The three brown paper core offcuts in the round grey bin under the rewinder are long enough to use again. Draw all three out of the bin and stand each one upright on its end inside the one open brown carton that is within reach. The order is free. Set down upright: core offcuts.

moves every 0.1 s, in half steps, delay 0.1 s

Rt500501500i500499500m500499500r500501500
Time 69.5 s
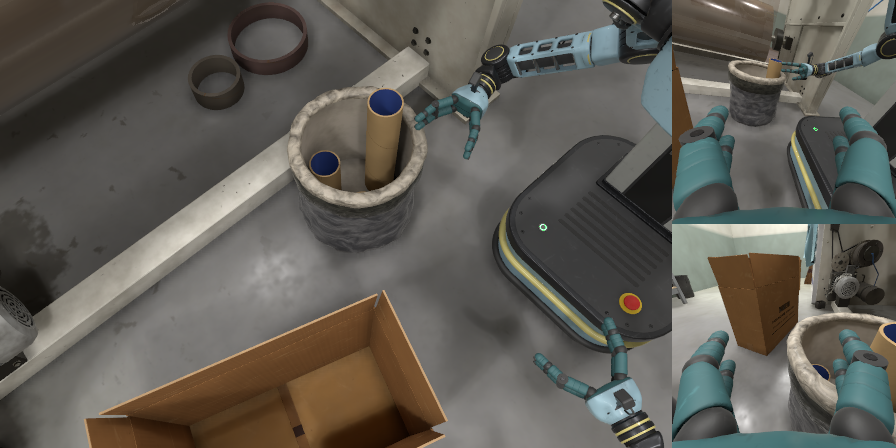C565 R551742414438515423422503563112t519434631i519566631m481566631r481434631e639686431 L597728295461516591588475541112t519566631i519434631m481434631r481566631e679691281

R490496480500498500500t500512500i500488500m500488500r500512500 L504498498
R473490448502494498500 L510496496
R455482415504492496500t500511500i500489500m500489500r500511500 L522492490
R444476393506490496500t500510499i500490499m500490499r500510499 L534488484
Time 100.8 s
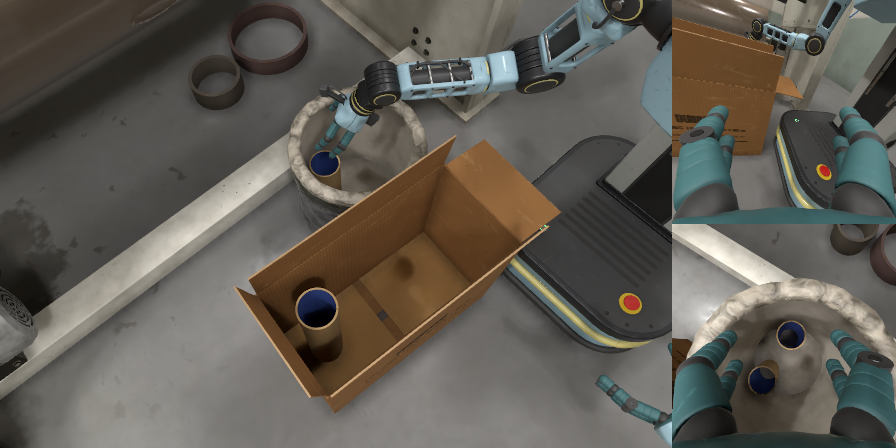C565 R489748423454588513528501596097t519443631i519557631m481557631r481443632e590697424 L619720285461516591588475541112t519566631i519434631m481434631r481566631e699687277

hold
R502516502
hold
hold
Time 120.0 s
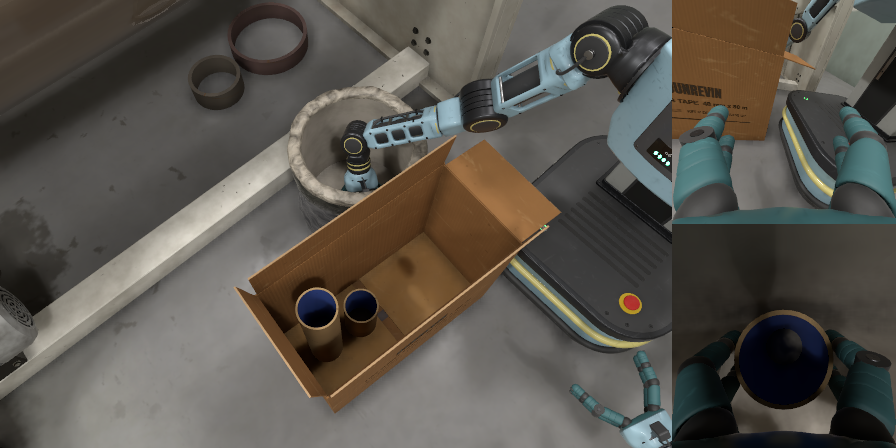C565 R507806400509590458402500480086t519448631i519550631m481550632r481449632e569719417 L619750285461516591588475541112t519566631i519434631m481434631r481566631e699716277

Rt500513501i500488500
Rt500506500i500495500r500510500
Rt500501500i500495500m500495500r500503500
Rt500504500i500487500m500489501r500508501
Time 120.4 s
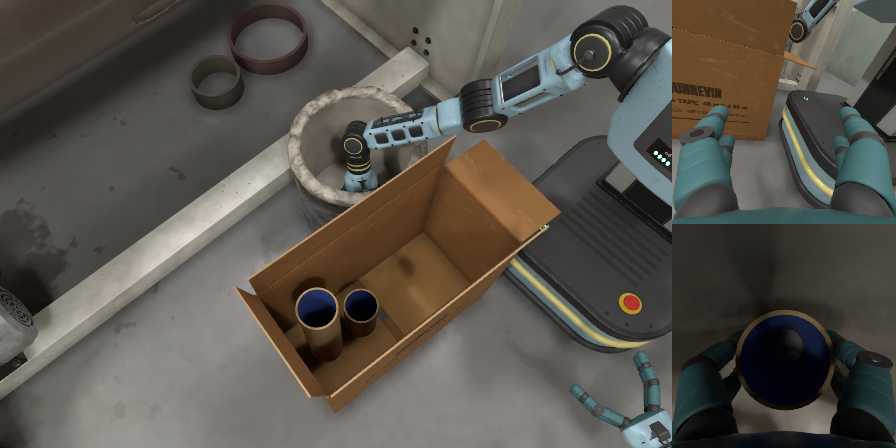C565 R507806400509590458402500480073t519457631i519546631m481552631r481455631e569719417 L619750285461516591588475541112t519566631i519434631m481434631r481566631e699716277

Rt500508500i500480500m500483501r500513500
Ri500481500m500486501
Rt500509500i500483500m500489501r500514500
R500488506i500485500m500491500
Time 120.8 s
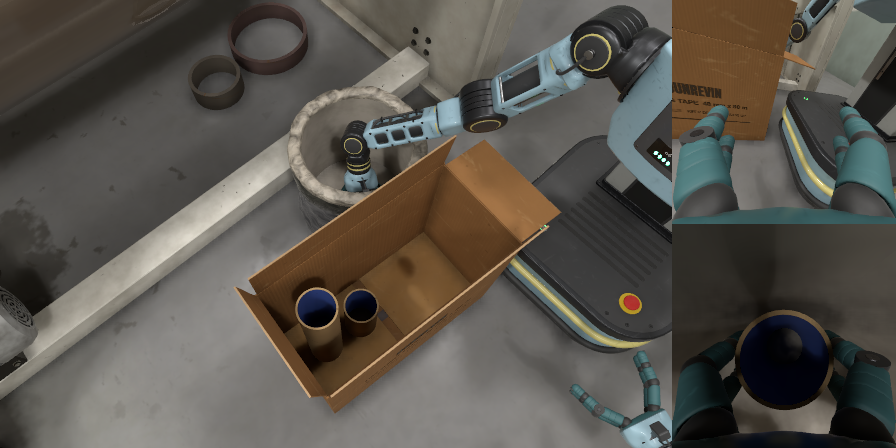C565 R507806400509590458402500480070t519457631i519543631m481545632r481455631e569719417 L619750285461516591588475541112t519566631i519434631m481434631r481566631e699716277

R498476512
R498466516i500485499
R496462516
R498472512
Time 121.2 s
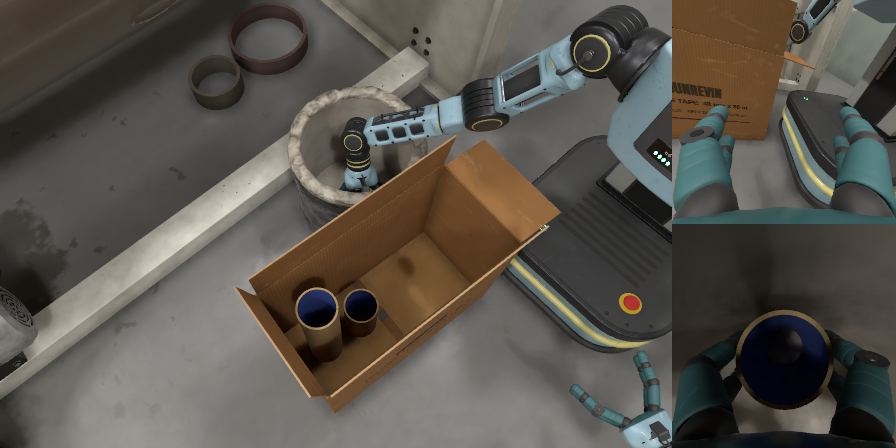C565 R507803402508590458402500480070t519457631i519544631m481546632r481456631e571720419 L619750285461516591588475541112t519566631i519434631m481434631r481566631e699716277

hold
R500492504
hold
hold
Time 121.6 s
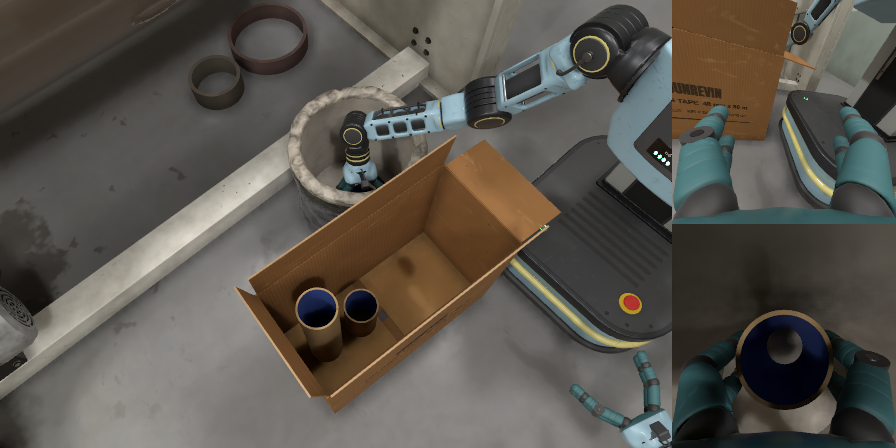C565 R506800403508590458402500480070t519457631i519544631m481546632r481456631e572720420 L619750285461516591588475541112t519566631i519434631m481434631r481566631e699716277

hold
R500494500 L500494500
R500482500e498482498 L500482500e498484500
R500464500e500464498 L500464500e500466500
R502444500e502452500 L502446500e500450500
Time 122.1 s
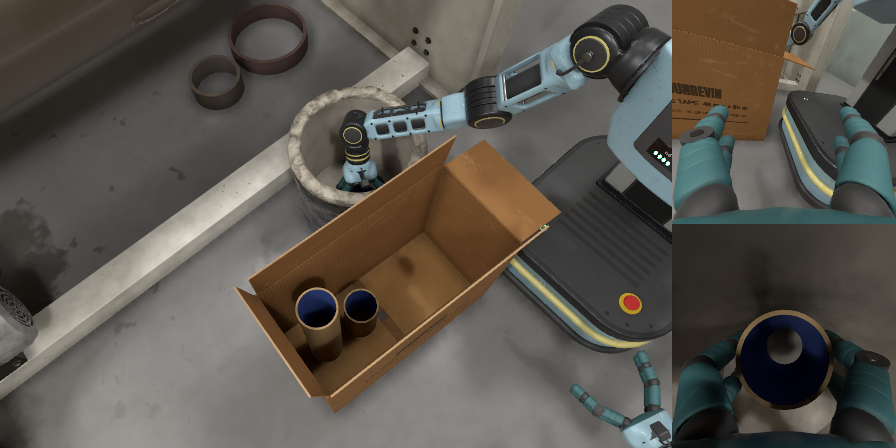C565 R506799403509590458402500480070t519457631i519544631m481546632r481456631e572720420 L619749285462516591588475541112t519566631i519434631m481434631r481566631e699716277

R502434500e506446502 L502436502e504444500
R502434500e504446502 L502436502e502442500
R500438500e500444500 L500438500e500442500
R500448500e494442498 L500450500e496444500
